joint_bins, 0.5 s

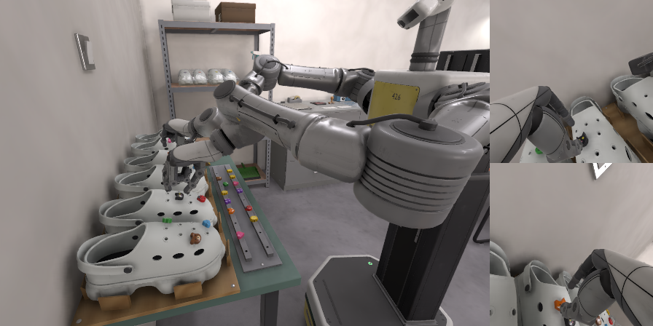R joints 99 26 -112 81 42 -88 118, 828 -89 149, 41 -38 -83, 74 -40 55, 15, tips 15 29 134, 17 73 136, 7 47 75, -11 45 66. L joints 71 59 -58 102 -143 74 -100, 734 201 145, 34 -6 -94, -91 -28 -31, 15, tips 15 -29 134, 16 -72 136, 7 -48 69, -11 -45 64. Torso joints 613. Camera 586 732 430, -3 -92 -39, -100 3 -1

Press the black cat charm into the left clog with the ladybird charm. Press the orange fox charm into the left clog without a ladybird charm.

128 128 124 126 121 126 129 35 128 128 128 128 128 128 128 128 130 128 127 130 128 128 128 126 123 124 130 31 128 128 128 128 128 127 128 130 132 128 129 132 128
